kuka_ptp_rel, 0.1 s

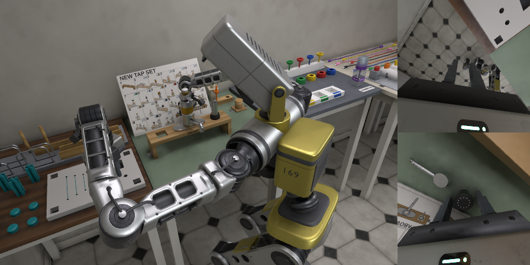R joints 96 29 -107 69 -80 79 21, 553 -186 801, 0 0 -100, -29 96 0, 55. L joints 111 77 -85 107 103 -113 -140, 361 380 980, 0 0 -100, 12 -99 0, 28. Torso joints 284. Base. Camera -253 674 1535, 54 -62 -56, -78 -61 -8

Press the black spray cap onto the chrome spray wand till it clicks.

; hold
